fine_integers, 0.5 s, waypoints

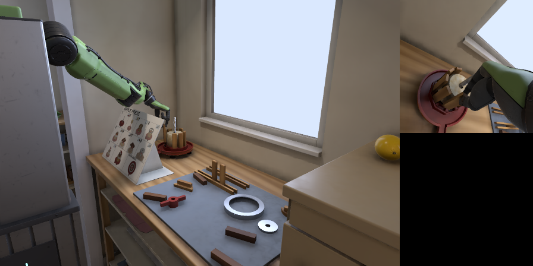R 400 -684 168, -15 0 -99, -30 -95 4, 0, tips 16 37 125, 16 56 126, 7 45 62, -10 43 56. Camera -826 -34 529, 78 -56 -28, -59 -81 0
40000,-68435,16819,30757,-4745,-2348,0,1613,3661,12464,1635,5638,12555,653,4489,6249,-986,4273,5582

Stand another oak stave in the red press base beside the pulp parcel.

39907,-68564,15685,30760,-4652,-2139,0,1814,4913,12048,1817,4442,12123,651,4493,6243,-982,4194,5655
